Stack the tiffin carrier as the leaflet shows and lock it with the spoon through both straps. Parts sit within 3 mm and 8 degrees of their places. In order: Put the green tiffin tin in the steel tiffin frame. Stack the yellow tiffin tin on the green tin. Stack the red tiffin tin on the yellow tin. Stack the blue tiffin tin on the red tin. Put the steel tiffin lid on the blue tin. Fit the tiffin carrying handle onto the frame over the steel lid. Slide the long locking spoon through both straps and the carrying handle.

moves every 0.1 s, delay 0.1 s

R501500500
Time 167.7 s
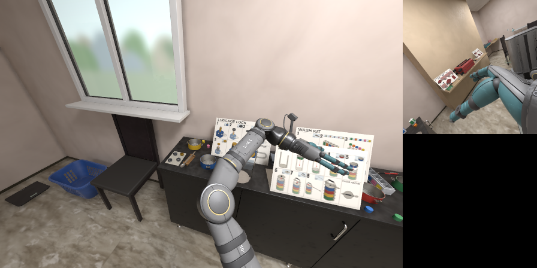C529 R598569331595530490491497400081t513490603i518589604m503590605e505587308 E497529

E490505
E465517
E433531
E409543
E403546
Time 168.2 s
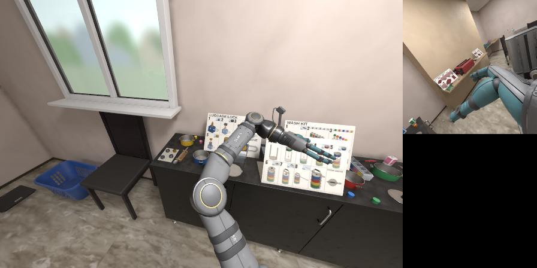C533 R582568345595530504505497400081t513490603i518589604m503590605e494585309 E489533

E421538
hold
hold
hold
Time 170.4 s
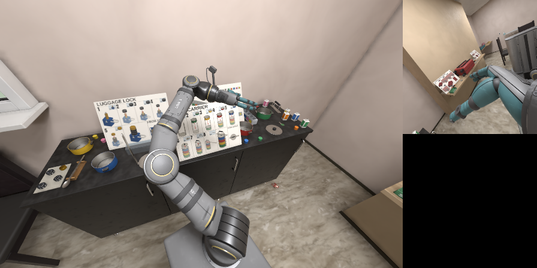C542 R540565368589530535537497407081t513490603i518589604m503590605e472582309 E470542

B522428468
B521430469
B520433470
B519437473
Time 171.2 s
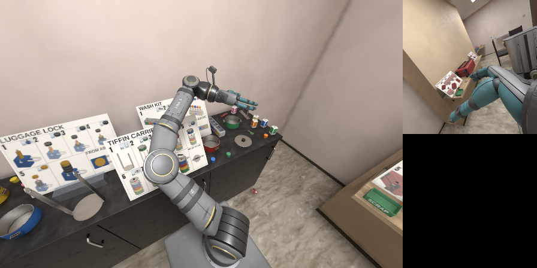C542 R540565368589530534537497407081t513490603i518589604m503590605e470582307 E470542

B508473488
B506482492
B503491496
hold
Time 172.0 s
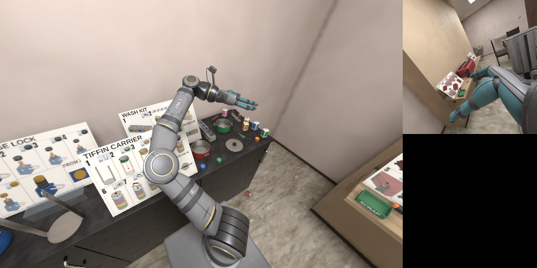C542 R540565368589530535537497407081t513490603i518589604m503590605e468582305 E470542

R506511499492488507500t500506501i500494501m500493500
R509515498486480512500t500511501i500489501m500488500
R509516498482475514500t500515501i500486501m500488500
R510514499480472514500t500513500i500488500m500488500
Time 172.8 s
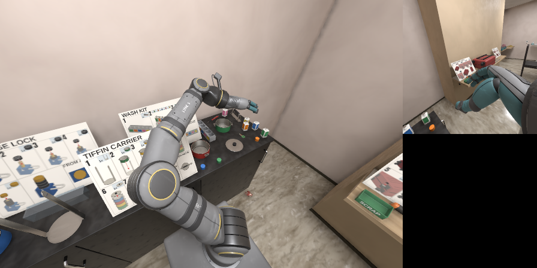C542 R544574368553565554580484442041t513512605i518566606m503566605e475566282 E470542

R506510507481466506500t501510498i500494499m500496499
R506510509482466505500t500501500i500496500m500498500
R505511511482465504500t500503500i500495500m500495500
R504512513484464502500i500499500m500499500
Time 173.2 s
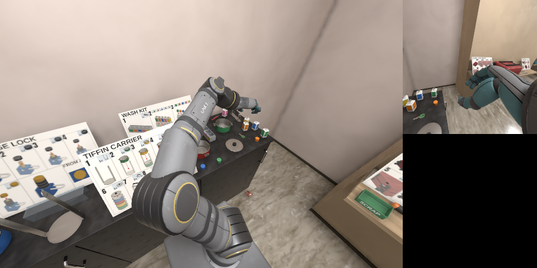C542 R545578370524581553597482483029t513519604i518559605m503561605e487558273 E470542

R503513515485463500500t501517496i500489497m500495498
R502515517487463498500t500501500i500499500m500498500
R501517519488463497500t500505499i500496499m500497500
R500519522490463495500t499494501i500505501m500500501
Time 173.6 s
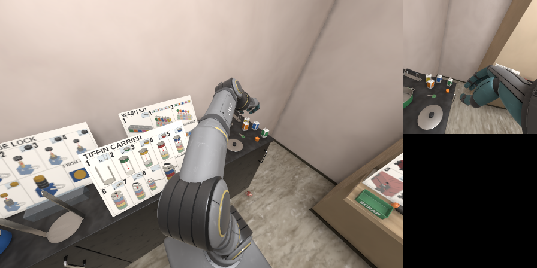C542 R545583375503590543594483529017t513526603i518554605m504557605e498554270 E470542

R499521525492462494500t500496501
R499525529494462493500
R498529532495461492500
R497534537498461490500
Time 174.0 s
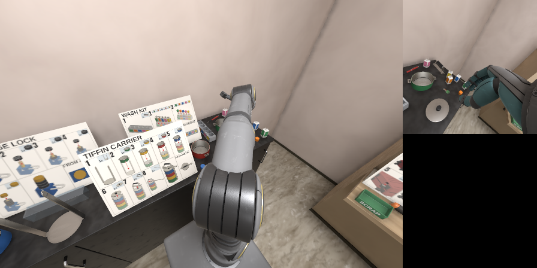C542 R544591383491594532570483569023t513521604i518557605m504557605e510552275 E470542

R496538542500462489500
R495545549503463489500
R494551554504465489500
R493555557506469489500e544519555
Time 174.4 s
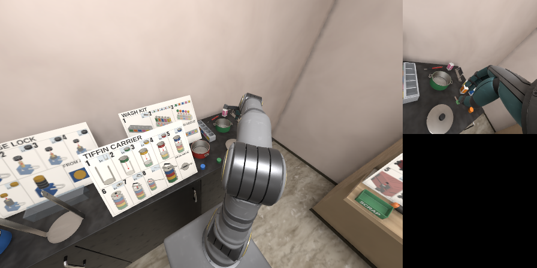C542 R543605398490596527530477593024t513521604i518557605m504557605e521553289 E470542

R492556557507474490500
R492556557507478492500
R492556557507482493500
R492556556506485494500
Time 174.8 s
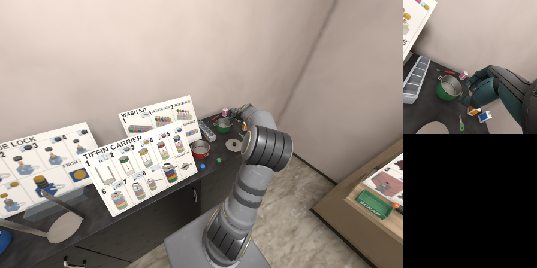C542 R541625418492595530497469595024t513521604i518557605m504557605e537565308 E470542

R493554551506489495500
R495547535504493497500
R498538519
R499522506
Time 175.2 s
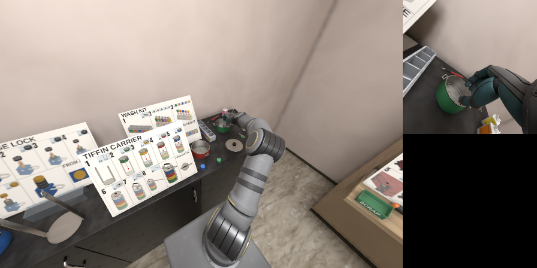C542 R539644433493594534483465592024t513521604i518557605m504557605e545581321 E470542

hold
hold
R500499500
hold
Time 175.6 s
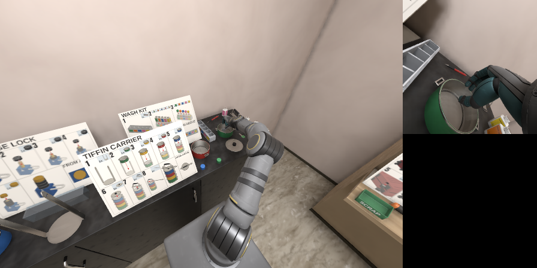C542 R539648434493594535483465592024t513521604i518557605m504557605e546583322 E470542

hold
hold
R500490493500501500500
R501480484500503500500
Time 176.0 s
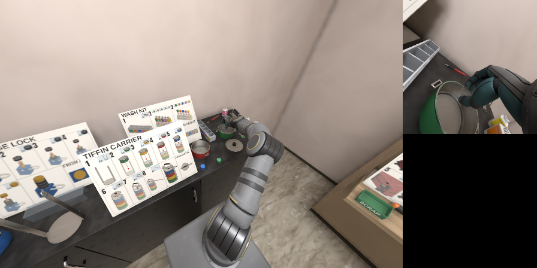C542 R539648434493593535483465592024t513521604i518557605m504557605e546583322 E470542

R501472472501508500500
R501475465500512500500
R500493465500515500500
R500512471499514500500
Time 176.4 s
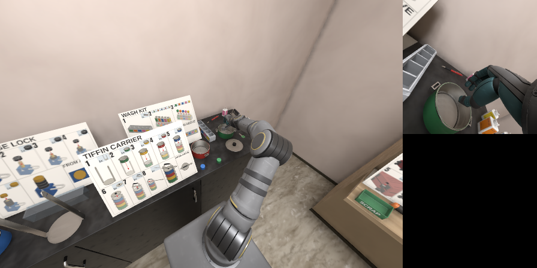C542 R539640425497593536492464593024t513521604i518557605m504557605e544571312 E470542

R500525482500510500500
R500526492
R500518498
hold
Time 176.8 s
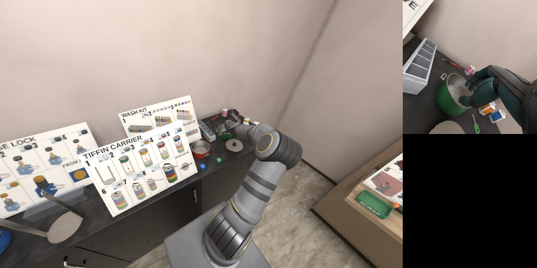C542 R539647419501593536503464593024t513521604i518557605m504557605e548573310 E470542

hold
hold
R499509499t500503500i500498500m500498500
R499518498499499500500t500506500i500496500m500495500
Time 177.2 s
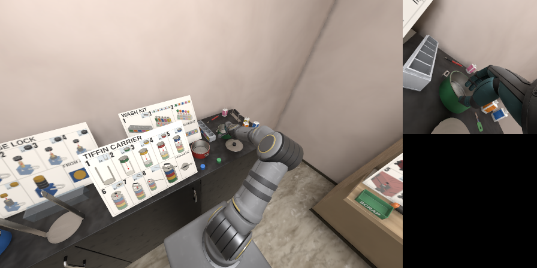C542 R539649418501593536502464593023t513521604i518557605m504557605e549574311 E470542

R500525498i500496500
R500524499i500496500m500496500
R500519500t500504499m500499500
R500513500t500501500m500499500
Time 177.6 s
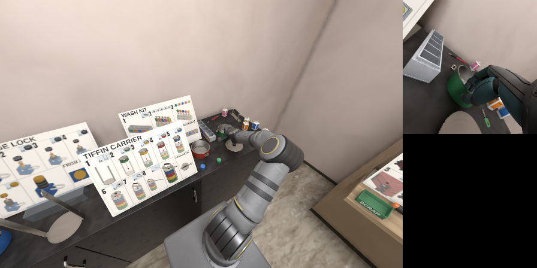C542 R539657418500593536502464593013t513527604i518552605m504552605e553579313 E470542

R500507500t500504499i500498499m500499499
Rt501509497i500494498m500496499
Rt500499500i500500501m500500501
Ri500502501m500501501
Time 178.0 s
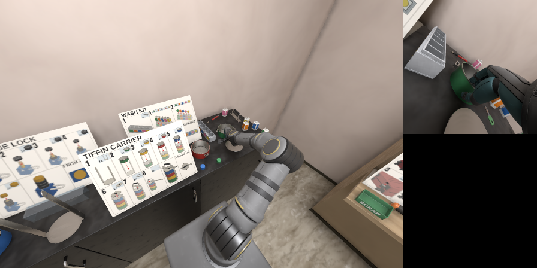C542 R539659418500593536502464593004t514533603i518549604m504550605e554580313 E470542

hold
Rt500505501i500494499m500494499
Rt500507500i500494499m500493498
Rt501508499i500494499m500493497
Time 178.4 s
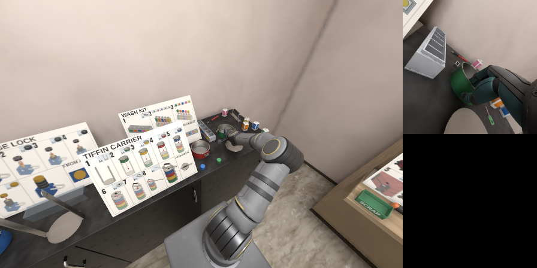C542 R539659418500593536502464593003t513532605i518548605m504547605e554580313 E470542

Ri500493498m500495498
Rt501508498i499493498m500494497
Rt501511496i499492497m501492496
Rt501514494i499491496m501492495
Rt501516494m501492495
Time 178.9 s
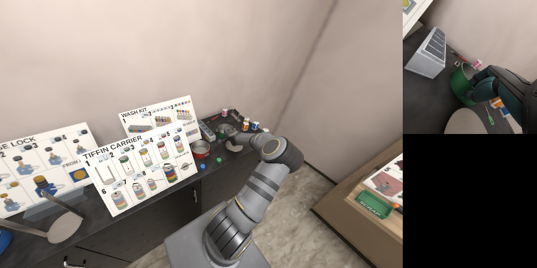C542 R539659418500594535502465593000t514533604i518545605m504544603e554580313 E470542

Rt501517493m500492495
Rt500517493i499491496
hold
hold
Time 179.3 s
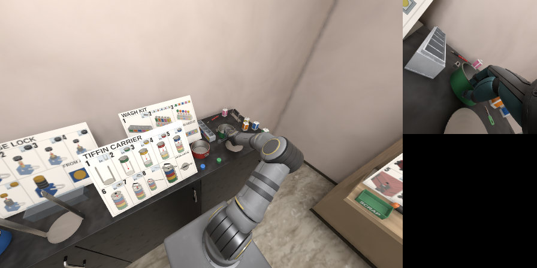C542 R539659418500594535502465594000t513533604i517545604m504544603e554580313 E470542

R499487500
R499473500
R496457499
R493448497
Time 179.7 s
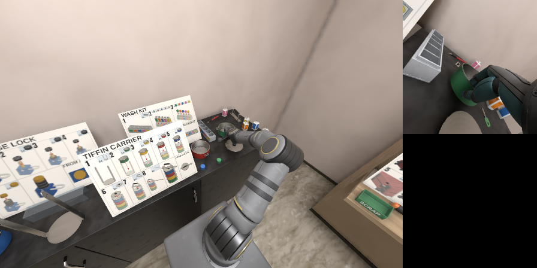C542 R539652418500594535502465594000t513533604i517545604m504544603e550575311 E470542

R487438492500498500500
R484430487500497500500
R481427480500495500500
R480428475500493500500
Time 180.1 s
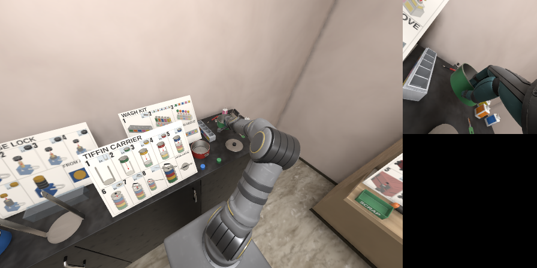C542 R534629414499594535499465594000t513533604i517545604m504544603e535561302 E470542

R479431468500491500500e458475456
R478435463500488500500
R477439456500485500500
R476444452500482500500
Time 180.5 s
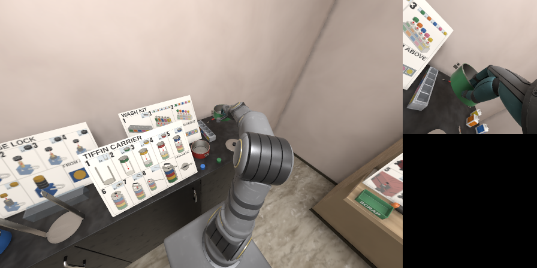C542 R526606402495593535487464593000t513533604i517545604m504544603e520553287 E470542

R477450449500479500500
R479456450500477500500
R484467459499479500500
R490478471499484500500
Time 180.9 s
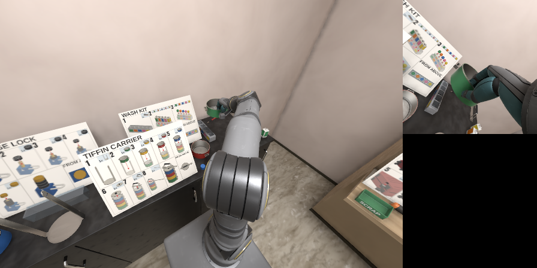C542 R518590385487593533464464586000t513533604i517545604m504544603e507552276 E470542

R495490485499490500500
hold
hold
R501500501500500501500
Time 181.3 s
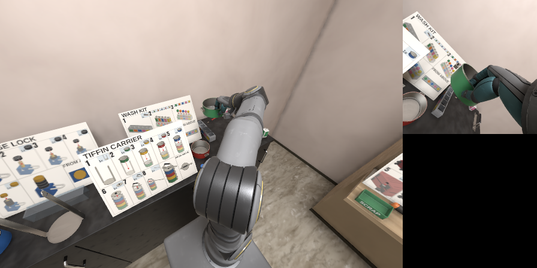C542 R517587380484594531457465583000t513533604i517545604m504544603e506552274 E470542

hold
hold
hold
B500503500
B499509500
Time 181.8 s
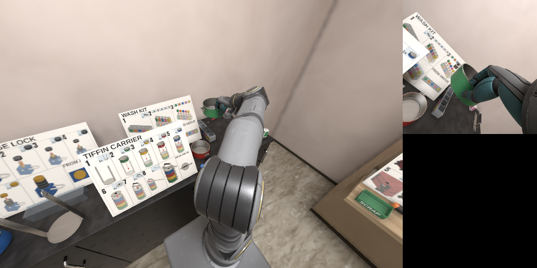C542 R517587380483594531457465583000t513533604i517545604m504544603e506552274 E470542

B498516500
B496522500
B496529500
B495535500
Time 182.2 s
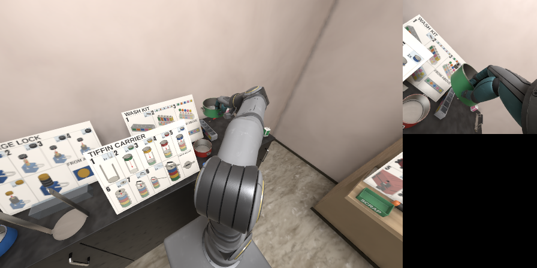C542 R517587380483594531457465583000t513533604i517545604m504544603e505552273 E470542

B495541501
B493547501
B493553501
B492557500
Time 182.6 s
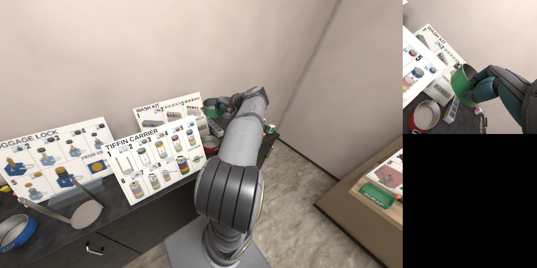C542 R517587380483594531457465583000t513533604i517545604m504544603e503553272 E470542

B492561500
B491566500
B490570501
B490573501
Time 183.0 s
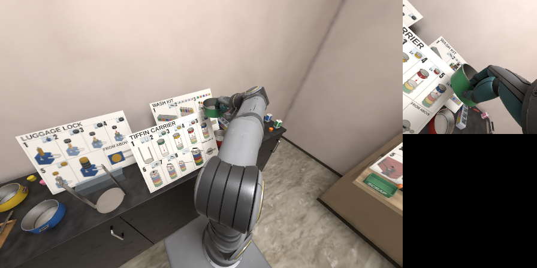C542 R517587380483594531457465583000t513533604i517545604m504544603e503552272 E470542

B489575501
B489577500
B489578501
B490579501
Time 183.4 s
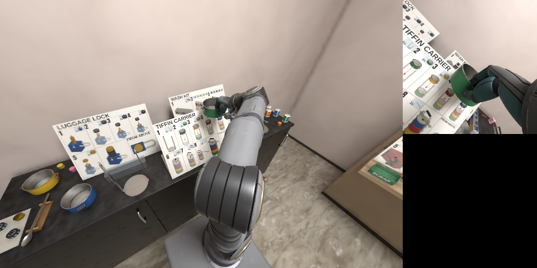C542 R517587380483594531457465583000t513533604i517545604m504544603e503552272 E470542

B489580501
B489580500
B489578500
B490576501
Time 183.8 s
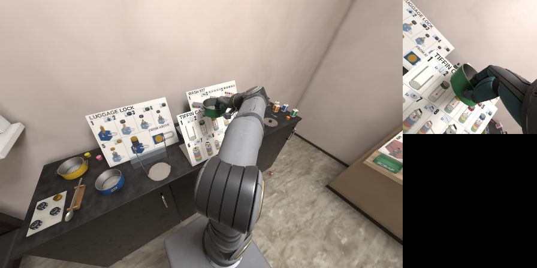C542 R517587381483594531457465583000t513533604i517545604m504544603e503552272 E470542

B490574501
B490572501
B490569500
B491566501
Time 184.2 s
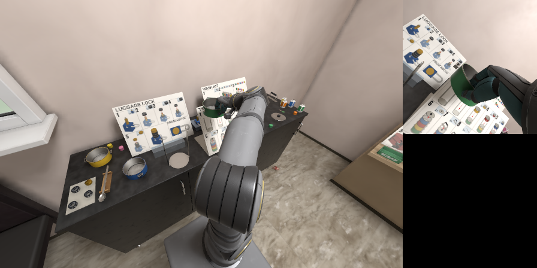C542 R517587380483594531457465583000t513533604i517545604m504544603e504552272 E470542

B492561501
B492556501
B493551500
B494546500
